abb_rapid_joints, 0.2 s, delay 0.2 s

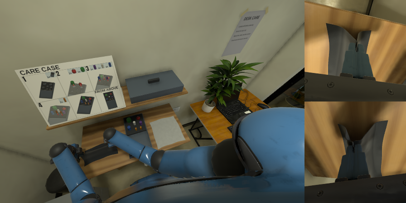R joints -45 21 74 1 -78 -49, 462 175 95, 19 21 -96, -98 -5 -21, 3. L joints 27 3 98 4 -93 -114, 449 390 94, 16 1 -99, 98 6 16, 3. Torso joints 803. Base. Camera 102 -25 905, 61 -20 -76, -32 -95 0
T_ROB_R: MoveAbsJ [-45.4,20.9,73.6,0.7,-78.1,-49.0], vmax, fine, tool0;
T_ROB_R: g_MoveTo 2.7;
T_ROB_L: MoveAbsJ [27.3,3.1,98.4,3.8,-92.8,-113.5], vmax, fine, tool0;
T_ROB_L: g_MoveTo 2.9;
Set_torso [803.4];
Set_base [0.0,0.0,0.0];

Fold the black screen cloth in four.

T_ROB_R: MoveAbsJ [-46.2,26.6,71.0,-6.4,-75.8,-68.2], vmax, fine, tool0;
T_ROB_R: g_MoveTo 5.4;
T_ROB_L: MoveAbsJ [27.7,-4.5,113.6,0.9,-92.3,-93.0], vmax, fine, tool0;
T_ROB_L: g_MoveTo 5.2;
Set_base [-0.2,-0.1,0.0];
